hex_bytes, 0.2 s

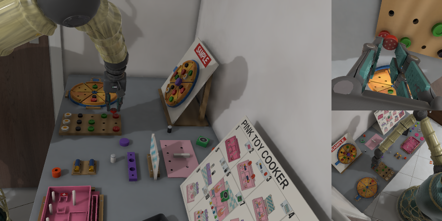R -137 611 1069, -5 96 29, -99 -1 -14, 25. Camera 683, 6 50 86, 99 -11 0

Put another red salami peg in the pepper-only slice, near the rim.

5D289E889800800801D47
